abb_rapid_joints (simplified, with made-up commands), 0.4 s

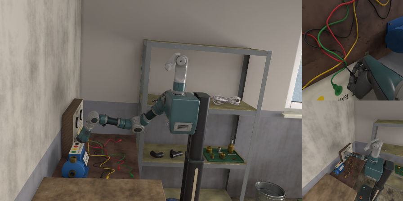R joints 36 26 -23 79 21 -80 -100, 660 -293 80, 58 -62 -53, -2 64 -77, 2, tips 18 34 106, 18 57 108, 7 45 62, -10 43 56, -22 42 51. Torso joints 746. Base. Camera 414 1512 851, -13 -96 -24, -99 11 8
MoveAbsJ [35.6,25.7,-23.1,79.4,21.2,-80.5,-100.1], v10, fine, tool0;
g_MoveTo 2.2;
Set_thumb [17.9,34.0,106.5];
Set_index [18.3,57.3,108.3];
Set_middle [6.5,45.2,62.3];
Set_ring [-10.0,42.8,55.8];
Set_little [-21.9,41.6,50.6];
Set_torso [746.2];
Set_base [0.0,0.0,0.0];

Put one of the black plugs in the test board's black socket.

MoveAbsJ [36.3,25.4,-23.3,78.5,21.1,-80.1,-100.3], v10, fine, tool0;
g_MoveTo 0.0;
Set_thumb [18.2,46.5,99.9];
Set_index [21.2,44.7,100.7];
Set_middle [6.6,44.8,62.5];
Set_ring [-9.9,42.4,55.9];
Set_little [-21.2,40.8,51.3];
